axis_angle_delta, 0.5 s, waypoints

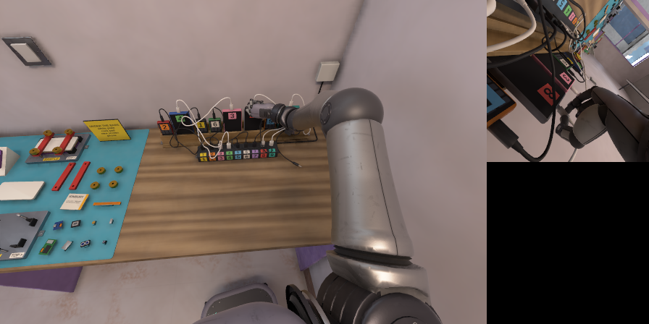R 706 -214 1029, 99 -2 -13, 1 100 -5, 0, tips 15 30 90, 15 48 92, 5 38 52, -8 37 47. Base. Head -15 53. Camera 120 -20 1485, 58 -15 -80, -26 -97 0

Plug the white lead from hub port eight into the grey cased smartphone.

position: 0.0 -0.1 -1.0; rotation: 0.91 0.41 0.04 4.0; gripper: 0.1; thumb: 0.4 2.2 -1.6; index: 0.5 -2.1 -1.8; middle: 0.0 -0.1 0.1; ring: 0.0 0.0 0.0
base: 0.0 0.0 0.0
